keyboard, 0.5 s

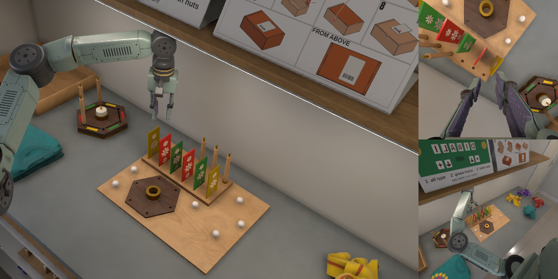R -72 833 1069, 0 100 -1, -100 0 7, 29. Base. Camera 1025, 6 66 75, 100 -9 0

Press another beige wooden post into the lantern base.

> d104 f6 s41
